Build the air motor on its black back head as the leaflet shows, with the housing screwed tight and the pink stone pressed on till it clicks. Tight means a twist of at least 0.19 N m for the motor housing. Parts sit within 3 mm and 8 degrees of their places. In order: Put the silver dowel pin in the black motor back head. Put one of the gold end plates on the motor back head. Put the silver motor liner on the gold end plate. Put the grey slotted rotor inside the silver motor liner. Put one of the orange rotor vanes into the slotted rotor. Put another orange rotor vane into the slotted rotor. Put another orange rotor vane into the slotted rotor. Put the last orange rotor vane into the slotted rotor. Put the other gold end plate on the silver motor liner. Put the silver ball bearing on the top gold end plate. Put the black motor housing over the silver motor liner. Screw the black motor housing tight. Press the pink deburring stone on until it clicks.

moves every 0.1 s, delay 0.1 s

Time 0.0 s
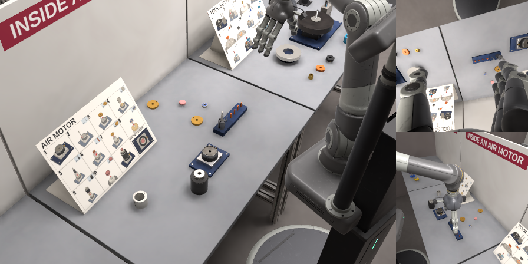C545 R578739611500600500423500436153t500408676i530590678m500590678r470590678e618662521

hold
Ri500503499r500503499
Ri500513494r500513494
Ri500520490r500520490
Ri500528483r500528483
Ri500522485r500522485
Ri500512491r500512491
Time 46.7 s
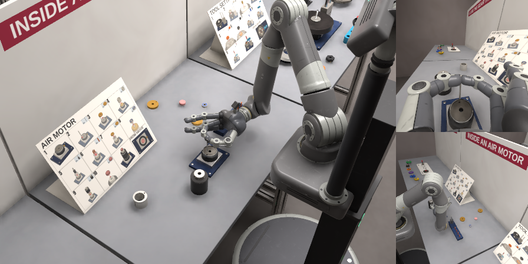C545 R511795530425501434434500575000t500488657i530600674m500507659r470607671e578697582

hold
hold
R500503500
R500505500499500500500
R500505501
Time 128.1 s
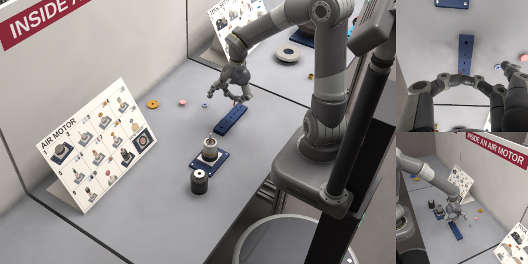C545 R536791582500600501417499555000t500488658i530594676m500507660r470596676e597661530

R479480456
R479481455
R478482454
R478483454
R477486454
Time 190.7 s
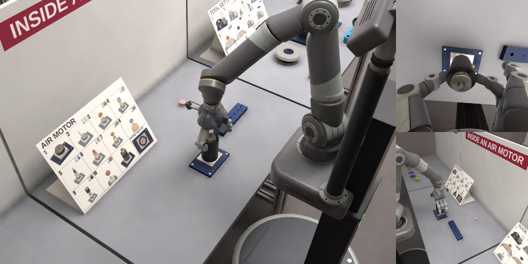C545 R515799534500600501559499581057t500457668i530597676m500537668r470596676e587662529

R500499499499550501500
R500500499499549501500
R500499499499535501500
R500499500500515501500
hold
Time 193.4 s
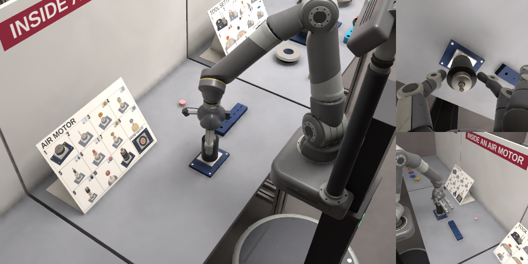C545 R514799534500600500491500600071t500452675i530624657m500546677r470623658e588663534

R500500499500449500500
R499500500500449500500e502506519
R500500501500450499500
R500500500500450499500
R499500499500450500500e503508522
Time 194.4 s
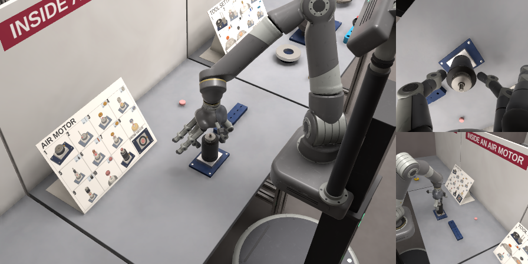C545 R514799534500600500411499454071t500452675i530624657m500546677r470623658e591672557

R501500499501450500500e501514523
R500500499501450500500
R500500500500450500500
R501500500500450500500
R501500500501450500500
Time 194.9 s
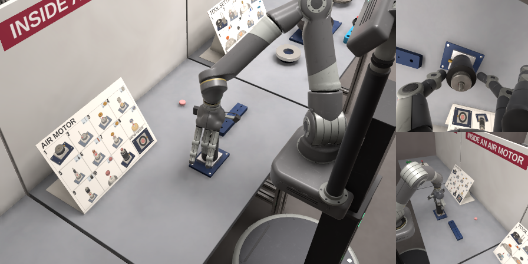C545 R514799534499600500489499401071t500452675i530624657m500546677r470623658e593679569

R500500500501450500500
R500500500500451499500e499514517
R501500501500451499500
R500500500500463500500
R500500499501483500500
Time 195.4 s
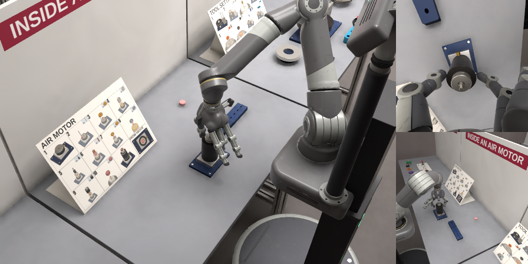C545 R515799534500600499574500432071t500452675i530624657m500546677r470623658e592686577

hold
R500500500500501500500
hold
Rt500505493m500495493
R500500500
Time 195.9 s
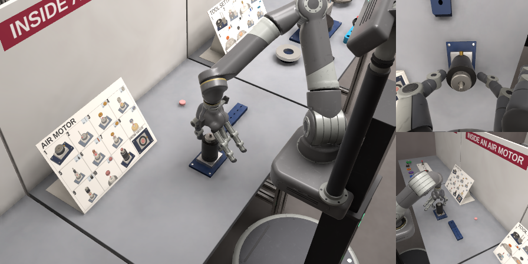C545 R515799534500600500579500438071t500452675i530624657m500546677r470623658e592686577

Rt500504493m500496493
Rt500500499m500497493
Rm500499500
Rt500507500i500497503m500491500r500499500
Rt500515497i500493506m500481498r500496503
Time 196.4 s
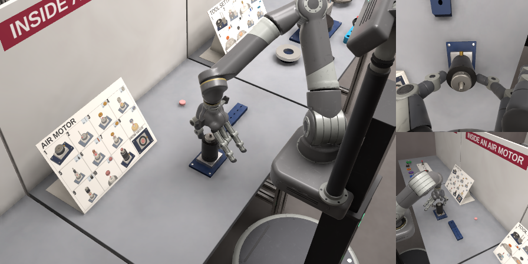C545 R515799534500600500578500438063t500455670i530624657m500540669r470623658e592686577

Rt500520495i500493506m500474493r500493506
R500500500500511500500i500492506r500493505
R500500500500531500500t500519493i500492506m500476491r500494504
R500500500500545500500i500492506r500495503e500491490
R500500500500550500500i500492505r500492505
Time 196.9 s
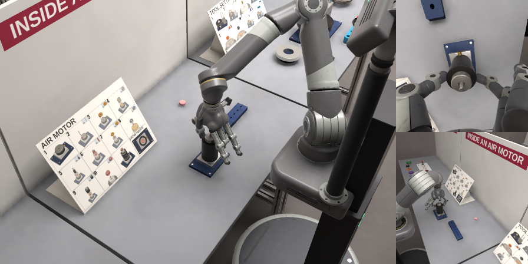C545 R515799534500600500563500422058t500457670i530615665m500538670r470612667e592684575

R500500500500550500500i500492505m500476492r500492505
R500499499500550500500t500518494i500493504r500492505
R500499500500551500500i500492504e500487482
R500499500500551500500
R500499500501550500500i500494503r500498501
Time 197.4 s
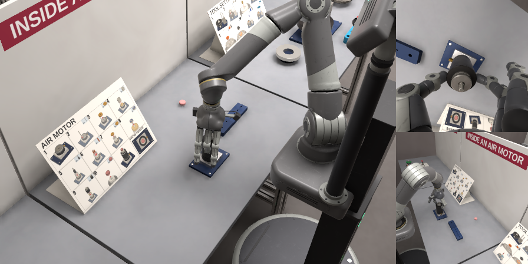C545 R514799534500600499462500408058t500458669i530602673m500538669r470602674e592676564

R500499500501550500500i500494503e499486478
R500499500500551500500
R500499500500551500500
R500499500500550500500
R500499500500550500500e497490477
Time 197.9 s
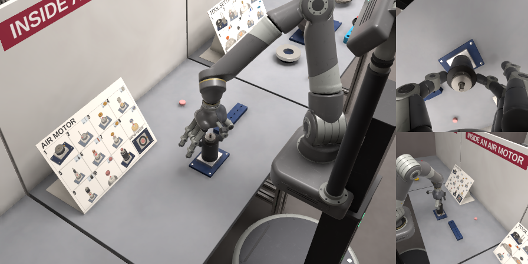C545 R514799534500600500402500481058t500457669i530595676m500538669r470600674e590669551

R500499500500551500500
R500499500500550500500
R500499500500550500500e497494481
R500499500500551499500
R500499500500550500500
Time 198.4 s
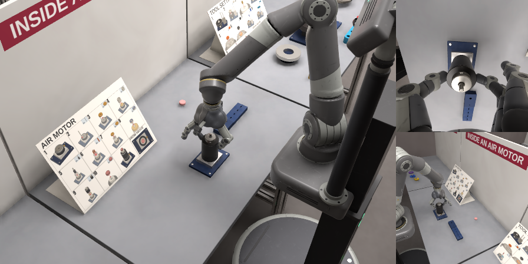C545 R514799534500600500429500571058t500457669i530595676m500538669r470600674e589665539

R500499500500550500500
R500499500499551500500
R500499500499551500500e499498491
R500499500500550500500
R500499500500550500500
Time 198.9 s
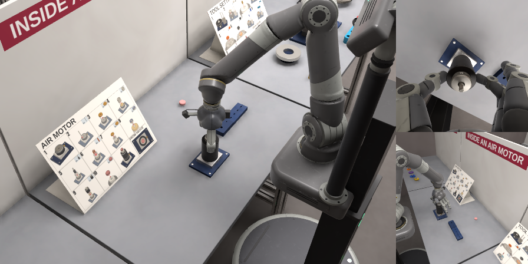C545 R515799534500600500510500600058t500457669i530595676m500538669r470600674e588663533

R500499500500546500500
R500499500499536500500
R500499500499527500500
R500499500500525500500
R500499500500526500500
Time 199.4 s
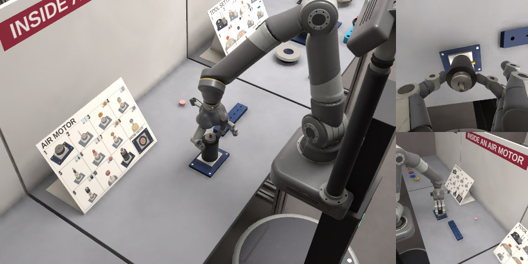C545 R515799534500600500580500561058t500457669i530595676m500538669r470600674e586662528

R500499500500526501500
R500499500500521501500
hold
R500499500500504500500
hold
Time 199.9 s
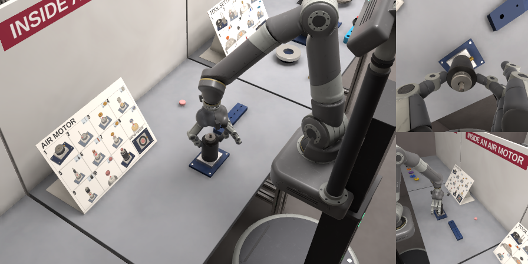C545 R515799534500600500595500532057t500458669i530595676m500538669r470600674e586662527

hold
Rt500510498m500486497r500499500
Rt500501500m500498500r500499500
R500498500t500499502m500501503r500501500
R500498500t500498504m500502505r500501500
R501498500t500498506m500503507
R501497500
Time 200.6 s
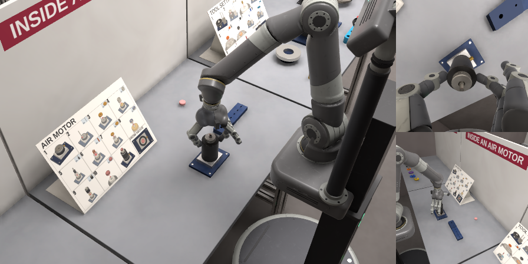C545 R515798534500600500595500530063t500455671i530595676m500541673r470600674e587662526

R500492500t500499504
R500485500t500498501i500514492m500501501r500512493
R499480502i500519489m500502500r500513491
R498478507i500520488m500502500r500512492
R492484524i500517488m500502500r500510493
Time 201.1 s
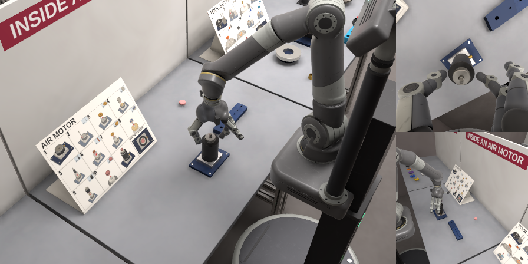C545 R514791535500600501595500530069t500452676i530609669m500544677r470610669e592660521

R486491540i500512491r500512490e492504524
R483499548r500510492
R483505550i500504497r500507494
R483509549
R483511549
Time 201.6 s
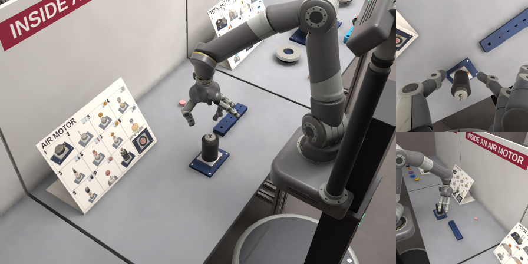C545 R507789557500600500595500530070t500452675i530624658m500545677r470625657e584665538

R483513549i500501499r500501499
R483515548i500502498
R483516547e484522534
R483518547
R483519547
